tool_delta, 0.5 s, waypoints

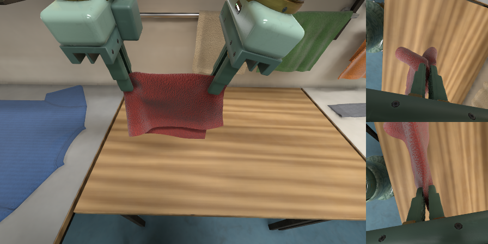R 55 139 213, -25 95 19, 1 -19 98, 8. L -98 138 220, 0 99 17, 2 -17 99, 7. Base. Head 0 48. Camera 455, 0 74 67, 100 0 0

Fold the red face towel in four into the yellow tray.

R514509448499500499498 L500508447499500499497
